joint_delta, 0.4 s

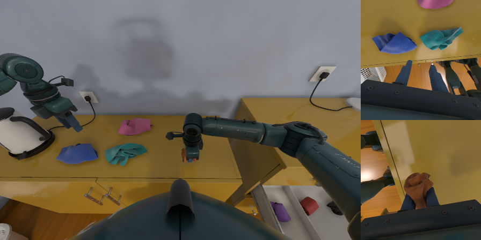R joints 67 23 -86 103 67 -89 -14, 394 -42 306, 1 0 -100, 100 6 1, 21. L joints 82 74 -72 104 91 -101 10, 418 393 479, 0 0 -100, -33 -94 0, 40. Torso joints 427. Base. Head 0 43. Camera 112 0 797, 73 0 -68, 0 -100 0

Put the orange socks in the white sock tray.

R468648489681474498544497 L500500500501500500501500 B500500500 E500500
